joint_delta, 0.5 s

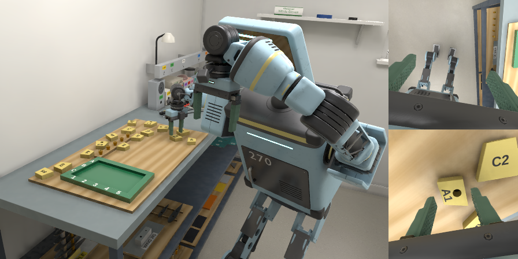R joints -49 21 92 122 -96 101 -126, -5 -606 899, 1 0 -100, -100 4 -1, 54. L joints 150 1 -73 69 -65 115 -101, 431 -35 1225, 1 0 -100, 0 -100 0, 110. Torso joints 382. Base. Camera 1066 452 1513, -70 -61 -37, -67 74 6

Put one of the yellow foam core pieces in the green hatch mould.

R513493465499472479500492 B500500500
